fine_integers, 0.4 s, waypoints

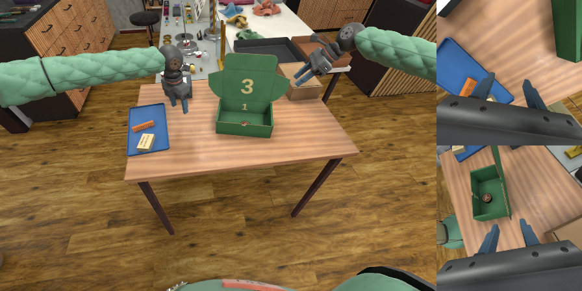R 844 -389 201, 12 58 -81, 98 -20 0, 44. L 814 100 115, 0 0 -100, -71 -71 0, 60. Head -5 50. Camera 142 -9 666, 63 -5 -77, -8 -100 0
84366,-38871,20119,-20613,-16808,-6779,4403,81434,9966,11521,29000,-11979,55,6033,-794,8720

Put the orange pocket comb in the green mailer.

84352,-38903,20121,-20607,-16804,-6774,4403,82094,26548,9948,26600,-16667,-41,6033,-802,8716
